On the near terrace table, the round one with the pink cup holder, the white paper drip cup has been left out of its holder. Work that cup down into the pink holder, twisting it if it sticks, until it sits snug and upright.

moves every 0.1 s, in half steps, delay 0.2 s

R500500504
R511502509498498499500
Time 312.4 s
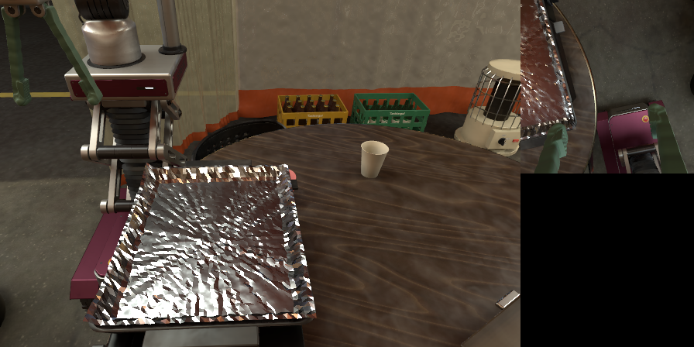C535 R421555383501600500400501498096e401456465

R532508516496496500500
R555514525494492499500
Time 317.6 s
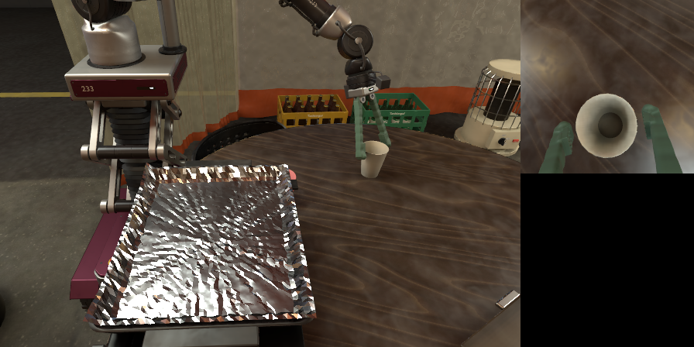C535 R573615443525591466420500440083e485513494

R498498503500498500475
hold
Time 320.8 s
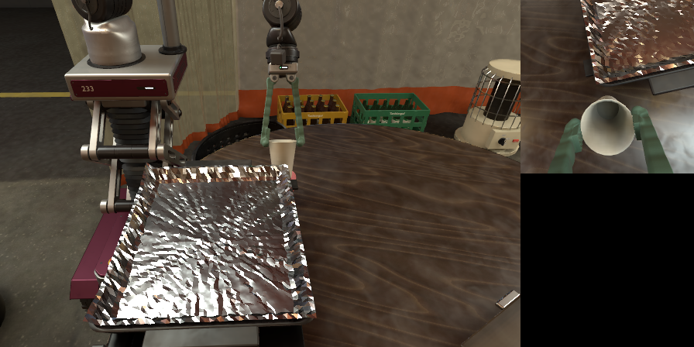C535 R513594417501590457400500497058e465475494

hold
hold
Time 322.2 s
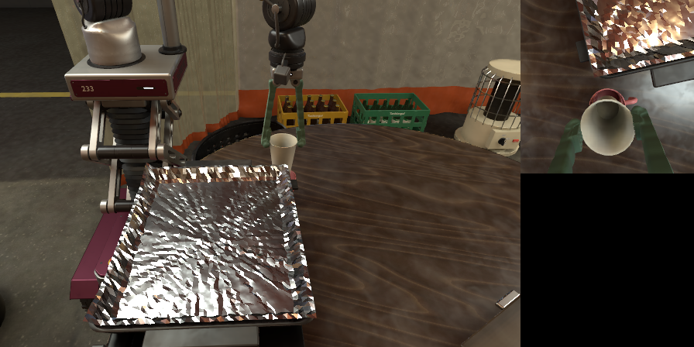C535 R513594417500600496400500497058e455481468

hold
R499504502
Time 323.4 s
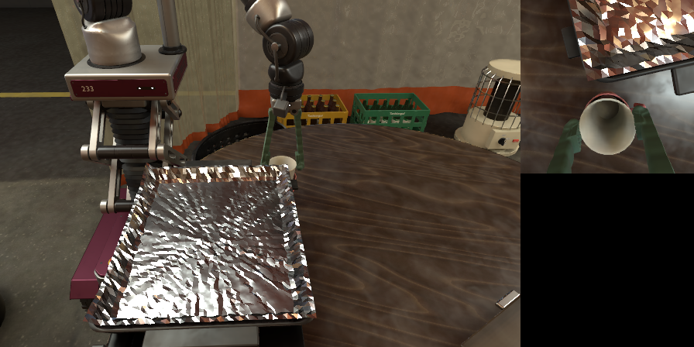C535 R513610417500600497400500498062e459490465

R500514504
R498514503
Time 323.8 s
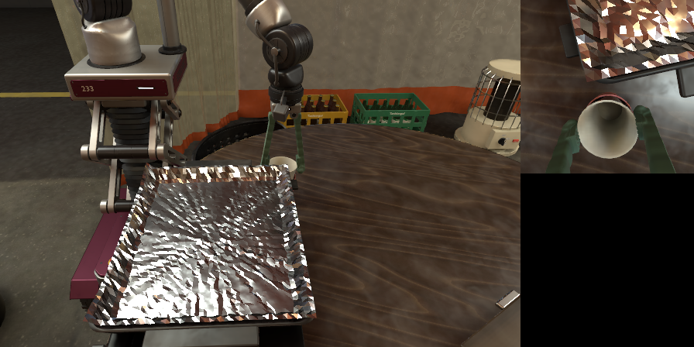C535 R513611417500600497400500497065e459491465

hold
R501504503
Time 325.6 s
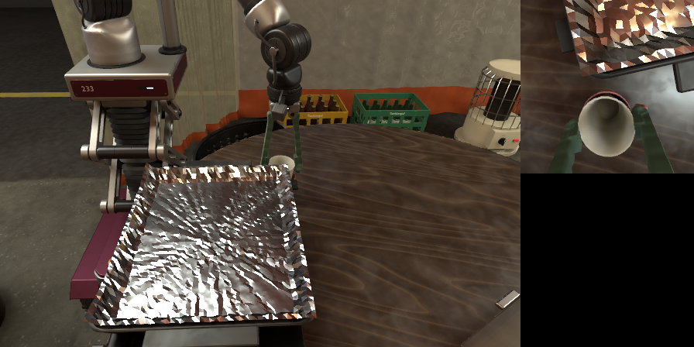C535 R513611418500600497400500499059e459490466

R499492502498530499500
R499498502500536500500
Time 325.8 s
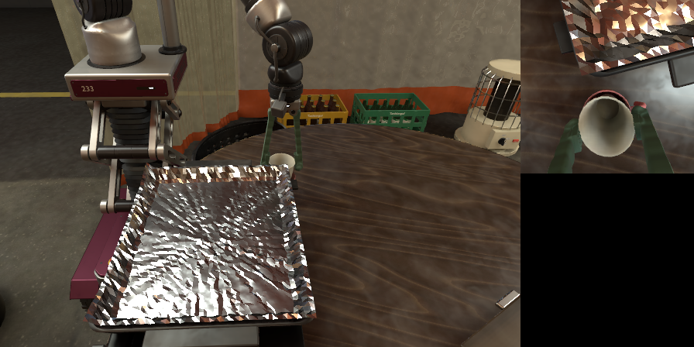C535 R513609418500600496400500505059e459489467

R501502503500536500503
R501506503500522500500
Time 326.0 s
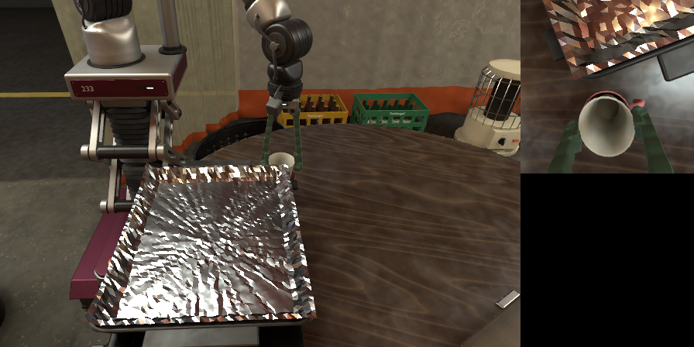C535 R513609418499600497402500519059e460489468

R500508504500508500500
R498510503500502500497
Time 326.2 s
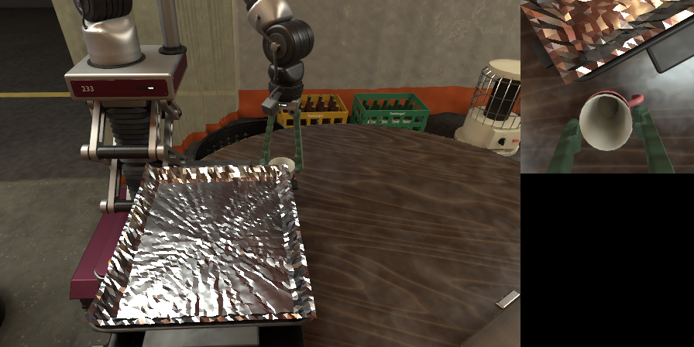C535 R513610418499600497404500528062e461490468

R499510502
R499508502498500499509
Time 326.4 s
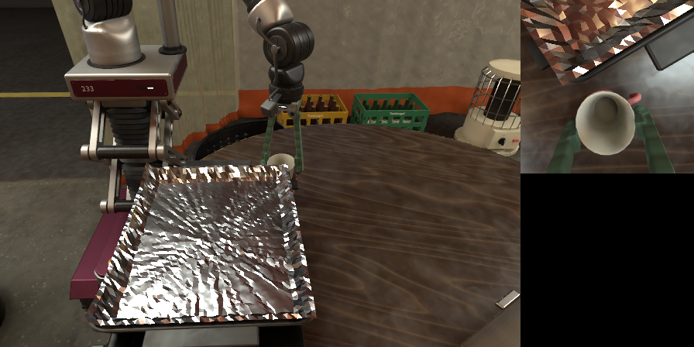C535 R513611418499600497404500529062e461491468

R499506502
R498506503
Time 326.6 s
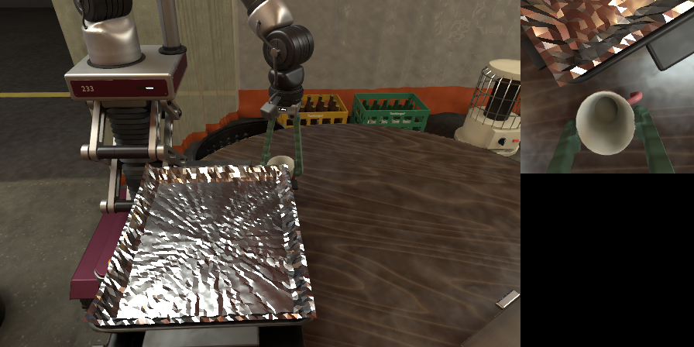C535 R513612418499600497404500529061e462491468

R498506503500500500515
hold
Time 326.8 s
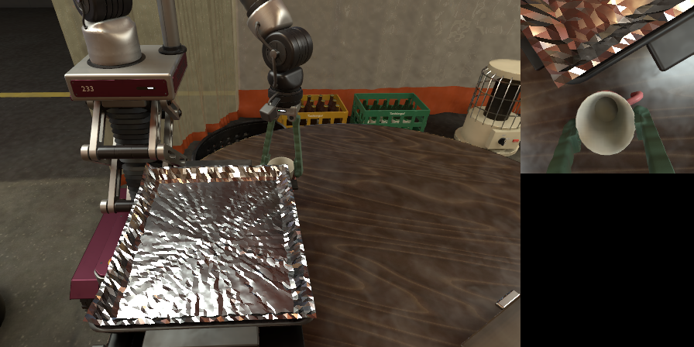C535 R513613418499600496404500529062e462491468

R501500503
R501498503
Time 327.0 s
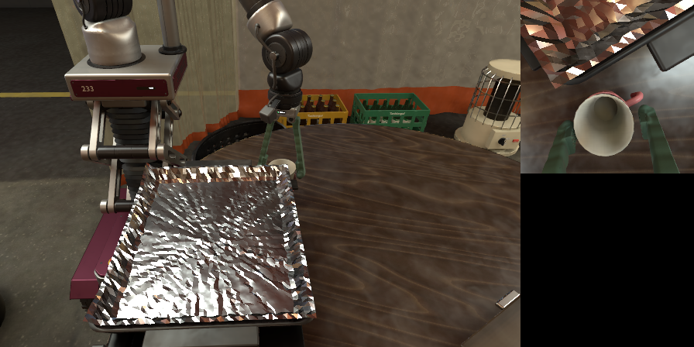C535 R513614418499600497404500529077e462492468

hold
hold
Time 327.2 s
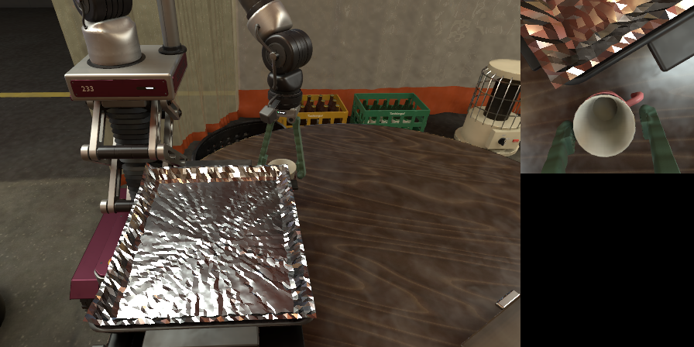C535 R513614418499600497404500529077e462492468

R500480504
R500462504
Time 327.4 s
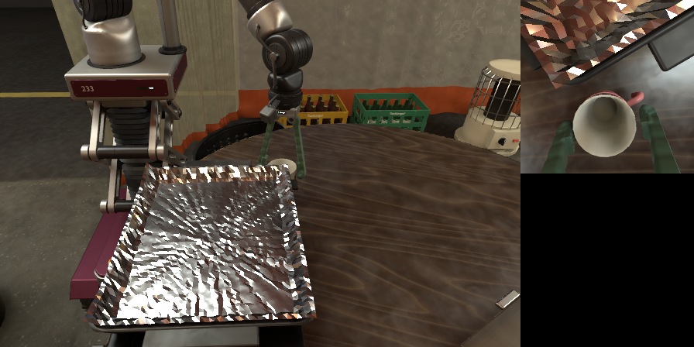C535 R513613418499600497404500529077e462492468

R500444504
R500434504
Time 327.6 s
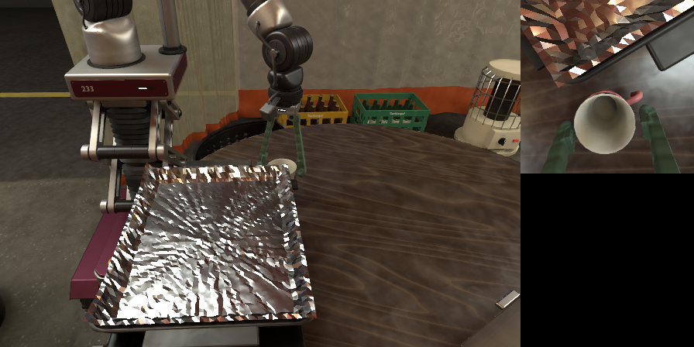C535 R513610418500600496404501529077e461489469

R501424505
R501418505499500502504
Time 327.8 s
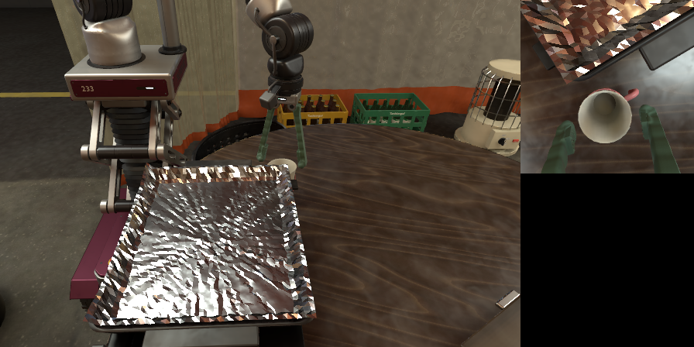C535 R513603418500600496404501529077e459485470

R500426504
R500436504502500501510
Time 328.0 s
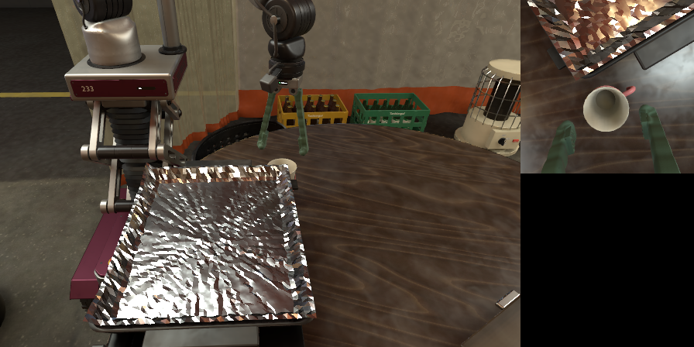C535 R513594419499600496404501529078e457481472

R500450504
R499464502
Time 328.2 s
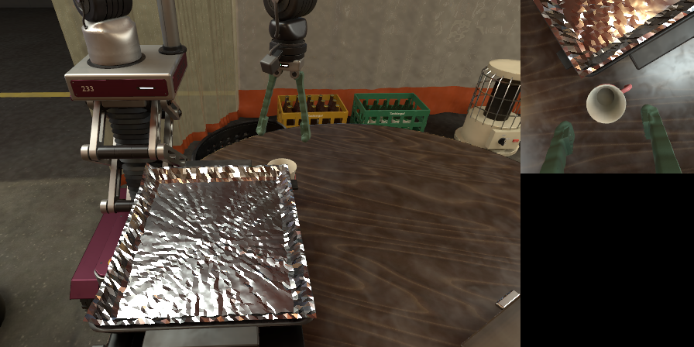C535 R513587419499600496404500529087e456478474

R501482503
hold
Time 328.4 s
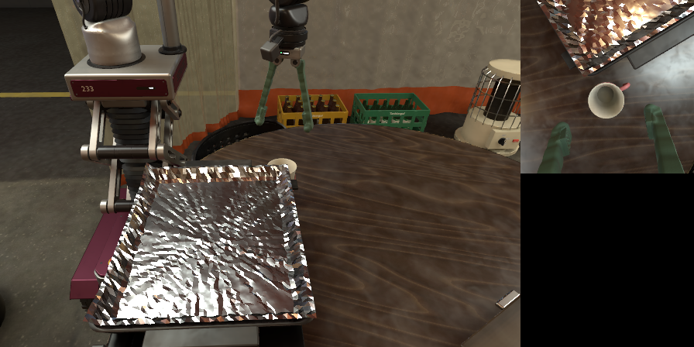C535 R513583419499600497404500529088e455476474

hold
R498500503
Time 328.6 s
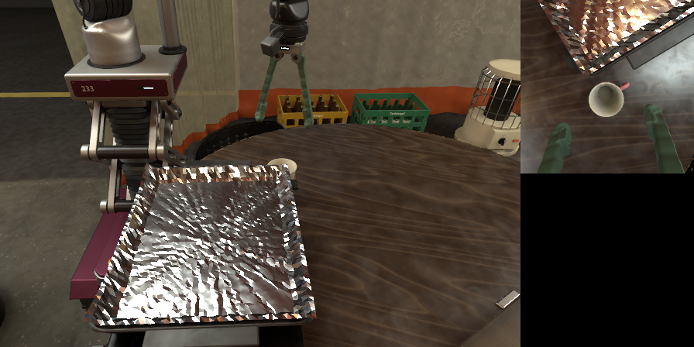C535 R513582419499600497404500529088e455476474

hold
hold
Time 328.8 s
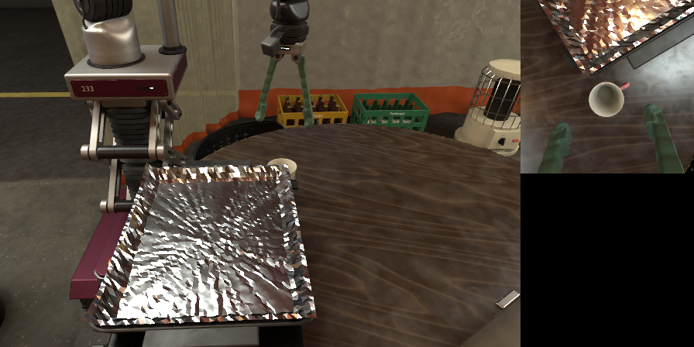C535 R513582419499600497404500529088e455476474

hold
hold
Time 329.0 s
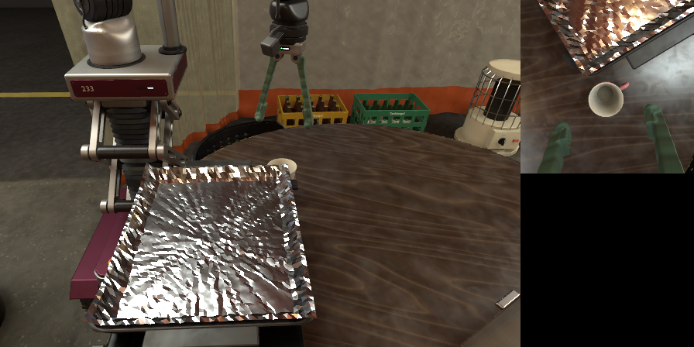C535 R513582419499600497404500529088e455476474

hold
hold
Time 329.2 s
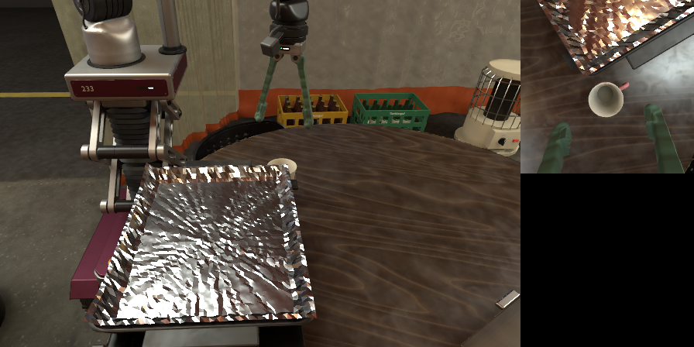C535 R513582419499600497404500529088e455476474

hold
hold
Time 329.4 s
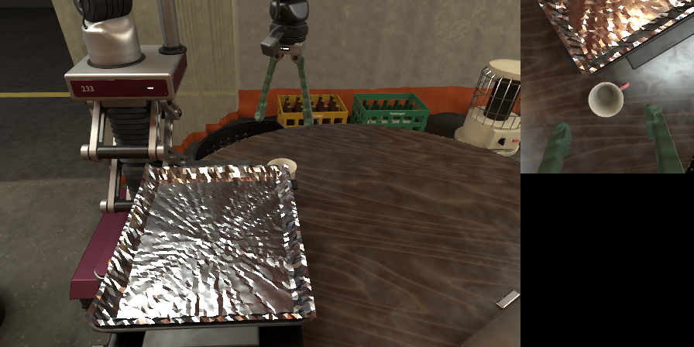C535 R513582419499600497404500529088e455476474

hold
hold
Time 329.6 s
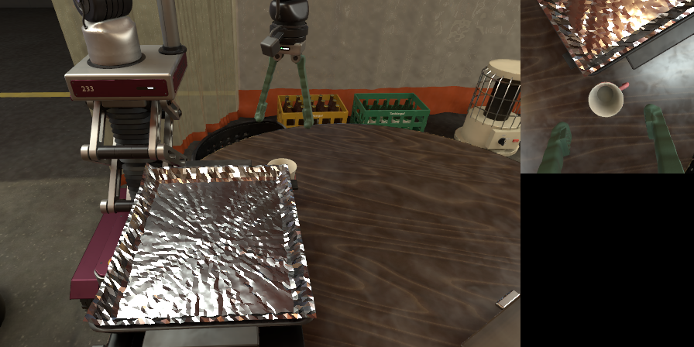C535 R513582419499600497404500529088e455476474

hold
hold
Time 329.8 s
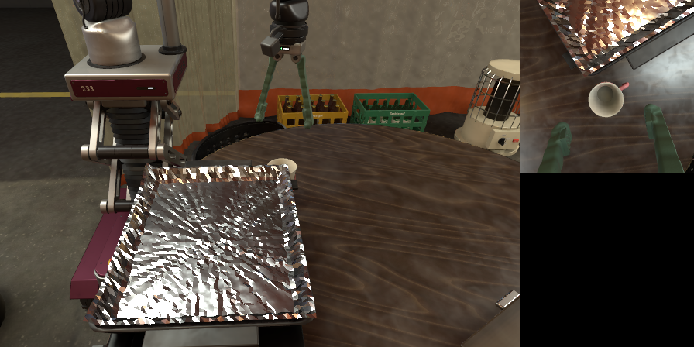C535 R513582419499600497404500529088e455476474

hold
hold
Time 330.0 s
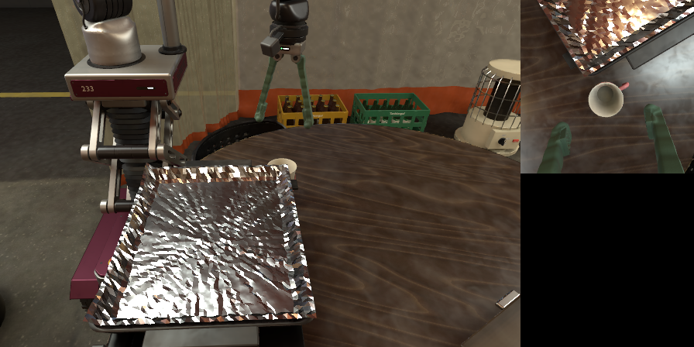C535 R513582419499600497404500529088e455476474

done
